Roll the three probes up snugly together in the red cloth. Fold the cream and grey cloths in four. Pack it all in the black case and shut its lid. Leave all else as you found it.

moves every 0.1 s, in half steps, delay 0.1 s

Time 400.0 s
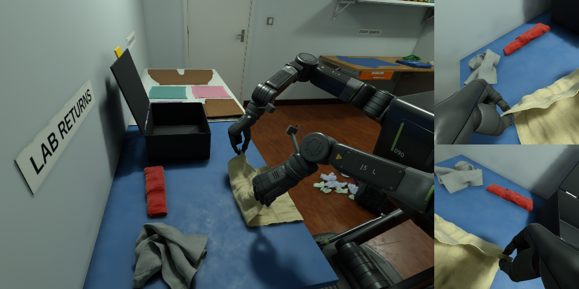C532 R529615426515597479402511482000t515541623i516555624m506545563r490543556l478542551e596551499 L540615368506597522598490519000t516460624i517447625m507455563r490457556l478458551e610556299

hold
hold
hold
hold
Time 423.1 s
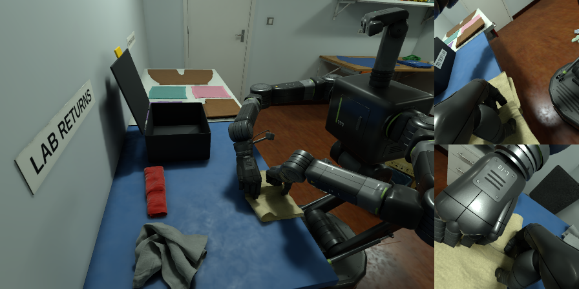C532 R538638397510599502518500402020t515522624i515571625m507542571r490541564l479538557e553583491 L565638401511599501519499402005t516467622i516438623m507456571r490460563l479461557e614578321

Rt499493500l500501501 L501504503t499503501i499498501m500500497r500500497l500500498
R501504503i500505500 Li499498501m500500497r500499498l500499498
Lt499503501i499497501m500500499l500499499
R501506503t500503500i500499500 Lt499504501i499496501m500500501r499499501l500499501
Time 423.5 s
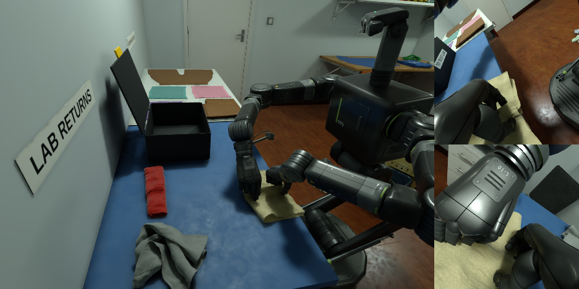C532 R538638397510599502518500402031t515514624i515577625m506543574r490540566l479539559e553583491 L565638401511599501519499402005t516467623i516438623m507456567r490460559l479460554e614578321

Rt501512499i501490499m500500498r500500499l500500499 Lt499507502i499493502m500501503r500500502l500501503
Rt501518498i501484498m501500497r500500497l500500497 Lt499511502i499489502m500502504r500501506l500501504
Rt501518497i502483497m501500497 Lt499512502i499489502m500502504l500500503
R501504503t500514498i501488498m500500497r500500497l501501497 Lt499512501i499489501m499500502r500500504l500500502
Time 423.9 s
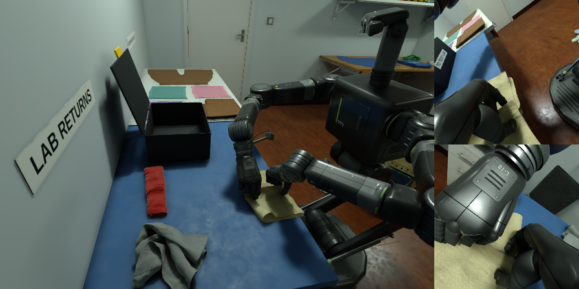C532 R538638397510599502518500402018t516523624i516570624m506543572r490540565l479539558e553583491 L565638401511599501519499402009t516470623i516435624m507457569r490460562l479460556e614578321

Rt500505500i500496500m500500497r500500497 L503504499t499511501i499490501m499500502l500500502
R502502501t500500501i500501501m500500497l501501498 Lt499510501i500491501m500498503
R502504501t499498501i499502501m500500497r500500497l500500498 Lt499508500i499492501m500499502
Ri499502501r500501498l500501498 Lm500499502l501501501
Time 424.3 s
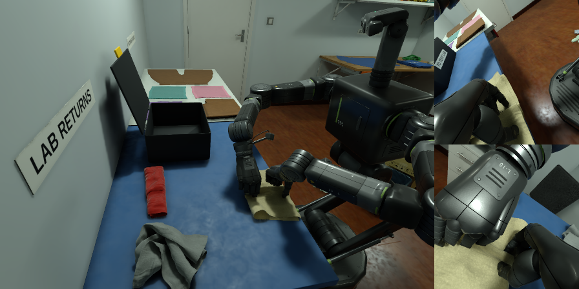C532 R538638397510599503518501402003t516534622i516560623m507543568r490540561l479540555e553583491 L565638401511599501519499402024t515481625i515426625m506458573r490460566l478460559e614577321

Rt499497501i499502501m500501499l500501500 L502504501
Rt499497501i499503501m500501500r500501500 Lt500497500i500501500
Rt499493501i499507501m500500502r500500503l500499503 Lt501488499i501509499m500500498r500500499l500500498
Rt499489502i499511502m500498504r500499504l500499504 Lt502481497i502516497m500500497r500500497
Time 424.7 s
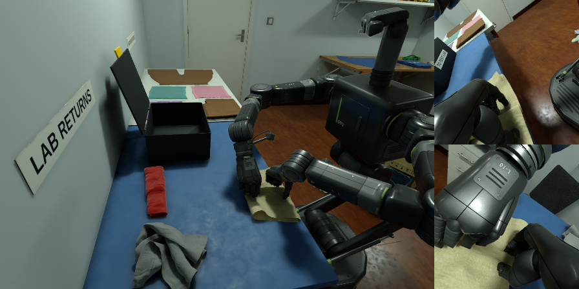C532 R538638397510599503518501402004t516533623i516560624m507544566r490541559l479541553e553583491 L565638401511599502518500402029t515485624i515425625m506457574r490460566l479461560e614578321

Rt499488502i499511502m500500507 Lt502482496i502517496m500500497l501500497
Rt499489501i499510501r500500502l500500503 L502504501t501488497i501512497m500500497r500500497
R501506505t499490501i499509501r500500502 Lt500497500i500503500m500500497r500500497l501500497
Ri500508501 L502502501t499502502i499498502m500500497
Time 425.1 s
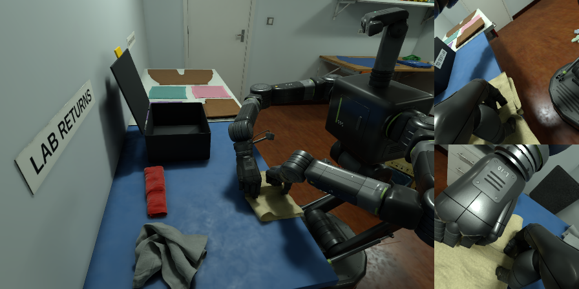C532 R538638397510599502518500402014t515526624i515568625m507543572r491540563l479540557e553583491 L565639401511599501518499402004t517467621i517440622m506457571r491460563l479461557e614578321

Rt500494501i500507501r500500502l500499501 Lt499504502i499496502m500500497r500500497l500500498
R501506503t500495500 L502504501m500500497r499499498l500499498
Lt499503502m500499499l500499499
R501504503t500504500i500498500 Lt499504502i499496502r499499500l500499500
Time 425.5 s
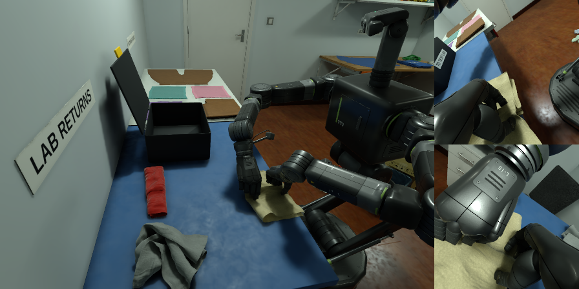C532 R538638397510599502518500402025t515519625i515574625m507544574r491540566l478539559e553583491 L565638401511599501518499402002t516466622i516441623m506457567r490460559l479461554e614578321

Rt501513498i501491498m500500498r499500498l501500499 Lt499507502i499493502m500499503r500500502l500500503
R501506503t501519497i501485497m500500497r500500497l501500497 Lt499511502i499490502m500500505r500502503l500501504
Rt501518496i502484496m500500497r500500497 L502504501t499511501i499489501m500500504r500501506l500501502
Ri501490498m500500497r500500497l501500497 Lt499511501i499489501l500500502
